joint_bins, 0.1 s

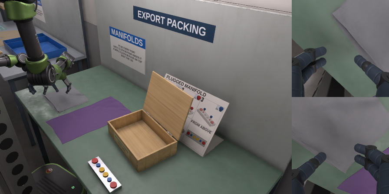R joints -32 -2 87 40 -84 90, 353 36 98, 0 0 -100, 47 -88 0, 52, tips 0 -35 145, 12 34 146, -12 34 146. L joints -3 -32 109 34 -60 107, 269 171 81, -1 8 -100, 47 -88 -8, 52, tips 0 35 145, 12 -34 146, -12 -34 147. Torso joints 841. Base. Camera -427 -1126 871, 71 46 -54, 55 -84 1

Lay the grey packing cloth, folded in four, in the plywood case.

129 132 125 127 135 140 105 128 128 128 128 128 128 128 128 128 127 127 129 131 120 115 105 128 128 128 128 128 128 128 128 128 128 128 128 128
